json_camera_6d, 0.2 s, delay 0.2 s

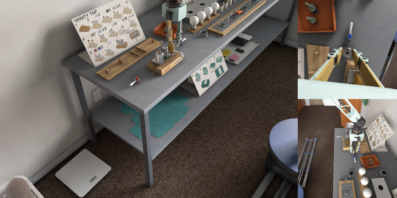R 155 -361 1797, 5 73 69, 75 43 -51, 45. Base. Camera 1842, -5 -72 -69
{"arm": {"position": [0.155, -0.361, 1.797], "rotation": [0.662, -0.540, 0.520, 0.748, 0.427, -0.508], "gripper": 0.045}, "base": [0.000, 0.000, 0.000]}

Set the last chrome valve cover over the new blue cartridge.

{"arm": {"position": [0.152, -0.407, 1.753], "rotation": [0.662, -0.540, 0.520, 0.748, 0.429, -0.506], "gripper": 0.039}, "base": [0.000, 0.000, 0.000]}
